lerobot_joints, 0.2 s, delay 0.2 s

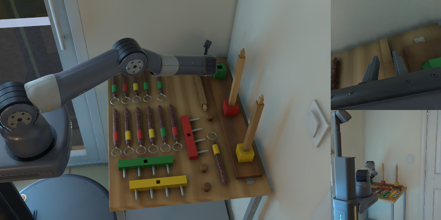R joints -20 87 25 55 62 85, 683 398 45, -1 77 -64, 100 0 -1, 31. Torso joints 536. Base. Camera 412 -746 1078, 8 65 -75, 99 -11 1
{"j1.pos": -20.0, "j2.pos": 86.7, "j3.pos": 24.9, "j4.pos": 55.2, "j5.pos": 61.8, "j6.pos": 85.1, "grip.pos": 28, "t1.pos": 535.9, "forward.pos": 0.0, "left.pos": 0.0, "turn_left.pos": 0.0}

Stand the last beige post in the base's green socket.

{"j1.pos": -20.0, "j2.pos": 90.2, "j3.pos": 22.4, "j4.pos": 55.7, "j5.pos": 61.1, "j6.pos": 84.2, "grip.pos": 28, "t1.pos": 536.0, "forward.pos": 0.1, "left.pos": 0.0, "turn_left.pos": 0.0}
